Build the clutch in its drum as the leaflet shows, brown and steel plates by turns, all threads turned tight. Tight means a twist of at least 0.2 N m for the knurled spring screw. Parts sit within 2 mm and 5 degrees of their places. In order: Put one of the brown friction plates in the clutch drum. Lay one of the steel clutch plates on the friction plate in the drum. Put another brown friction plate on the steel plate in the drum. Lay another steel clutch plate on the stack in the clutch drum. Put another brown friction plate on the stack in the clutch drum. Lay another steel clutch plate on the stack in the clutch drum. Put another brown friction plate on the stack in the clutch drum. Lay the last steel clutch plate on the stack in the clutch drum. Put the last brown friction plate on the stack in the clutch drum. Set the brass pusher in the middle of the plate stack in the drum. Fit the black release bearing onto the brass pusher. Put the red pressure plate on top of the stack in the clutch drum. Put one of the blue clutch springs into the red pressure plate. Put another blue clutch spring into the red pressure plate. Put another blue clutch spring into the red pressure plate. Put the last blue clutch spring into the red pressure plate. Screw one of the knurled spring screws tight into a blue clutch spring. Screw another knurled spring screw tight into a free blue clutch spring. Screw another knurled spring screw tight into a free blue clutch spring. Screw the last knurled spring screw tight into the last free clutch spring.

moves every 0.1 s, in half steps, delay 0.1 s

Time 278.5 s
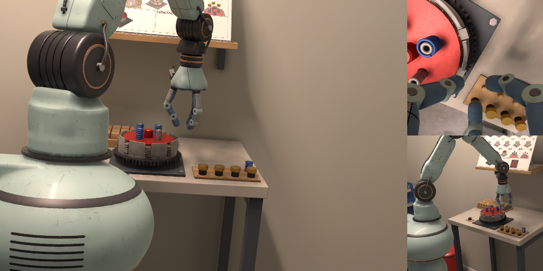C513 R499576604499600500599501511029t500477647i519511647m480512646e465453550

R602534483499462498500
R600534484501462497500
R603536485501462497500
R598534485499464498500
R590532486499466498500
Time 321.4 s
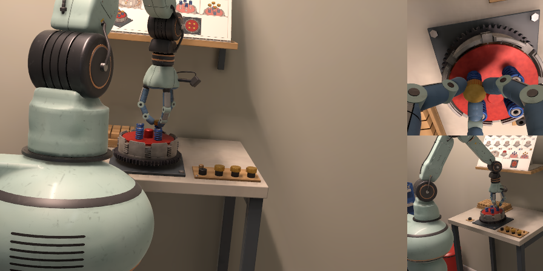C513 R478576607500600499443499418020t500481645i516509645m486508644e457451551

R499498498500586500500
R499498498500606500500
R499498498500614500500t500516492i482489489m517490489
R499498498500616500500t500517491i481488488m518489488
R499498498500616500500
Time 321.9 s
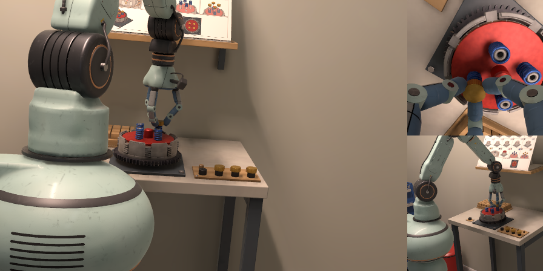C513 R478576607500600500402500482020t500481646i515509645m486508644e457451551

R498498496498618501500
R498498496498618501500m519489488
R498498496500616500500
R498498496499612498500
R497498497498608501500
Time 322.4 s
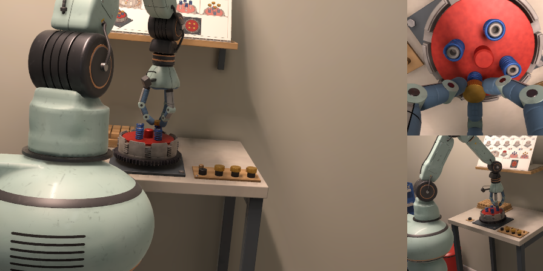C513 R478576607500600500447500585019t500481645i515509645m486508645e457451551

R497498497498598501500
R496498495500590500500
R496498495500578500500
R497498497500568500500t500516492i482488489m520488487
R495498498498564501500
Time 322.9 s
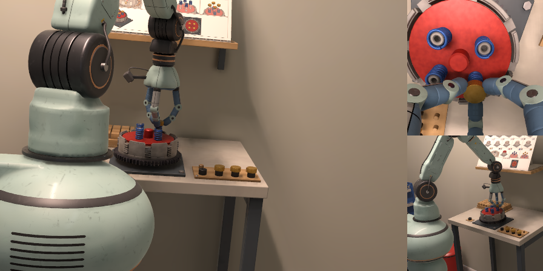C513 R478576607500600500527500596019t500482645i515509645m486509645e458451551

R495496498498560501500
R495498498500558500500
R495498498500556500500m519486486
R495498498500552500500
R496498500500546500500
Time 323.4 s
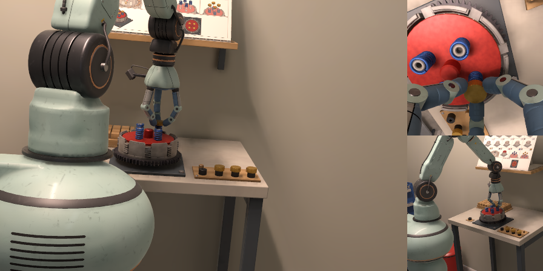C513 R478576607500600500570500571019t500482645i516509645m487510645e458451551

R496498500500542500500
R496498500500542500500
R496498500500542500500i480490488m517483486
R496498500500542500500
R496498500500542500500i478492488
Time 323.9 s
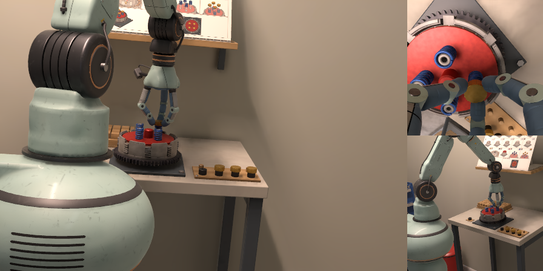C513 R478576607500600500594500534019t500482645i517508645m488511644e457451550

R496498500498540501500
R496498500498530501500m516481486
R496498502500520500500
R496498502500516500500i477493488m515480486
R496498502500516500500
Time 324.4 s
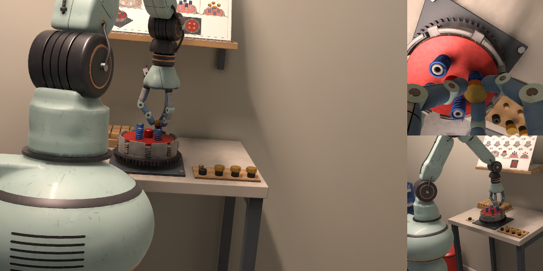C513 R478576606500600500600500507020t500482645i517507645m488512644e458451551

R496498502500514500500
R496498500500514500500i477495488m515479486
R498500501500496500500
Ri476495488m514478486
hold
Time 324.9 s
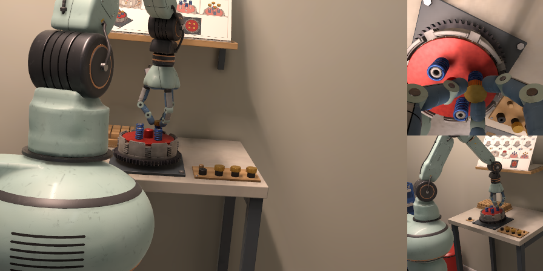C513 R478576607500600500600500502019t500482645i517508645m487511644e458451551

hold
Ri477495488m515478485
R498496501t500508496i487496494m510488492
R496490500t500501500i499500500m501499500
R494484501t500498500i501501500m498501500
R494478501t500496500i503502500m497501500
R498478501
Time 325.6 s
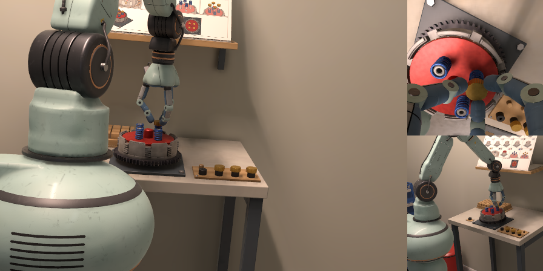C513 R478574607500600500600500502023t500481645i518509646m485513645e457451550

R500480500t500497500i503502500m496501500
R500484500t500497501i502502500m495501501
Rt500497501i502502500m495500501
Rm496500501
Ri501501501
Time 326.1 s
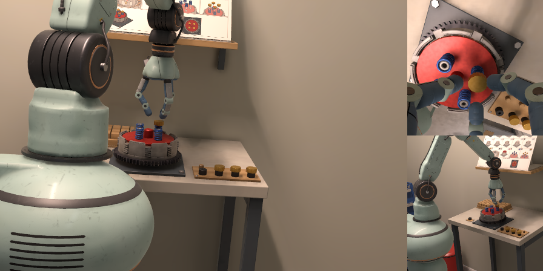C513 R477570607500600500600500502033t500476646i522512646m480513646e456449547

hold
R504498498500494500500t500499501
R511498495500484500500i500501500
R522496490500466500500
R536496482500442500500
R547498477498422501500
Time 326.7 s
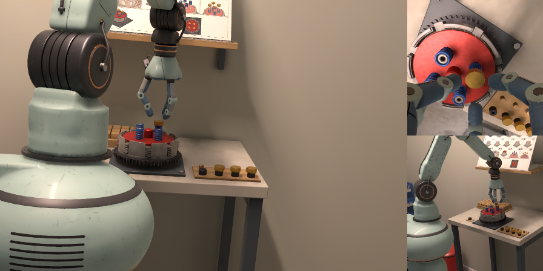C513 R480570606500600500599500515036t500474647i522513647m478513646e457449546

R551506473498414501500
R553514472500410500500
R555522471500406500500
R554528474500408500500
R554534474500408500500
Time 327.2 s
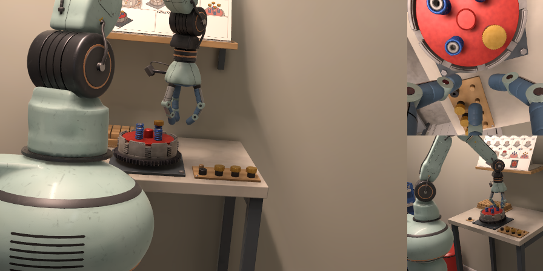C513 R492572599499600499565501576036t500474647i522513647m478513646e463449545

R555538471500406500500
R554536474499410498500
R552536475501410497500
R551538473502408499500
R551538473500410500500
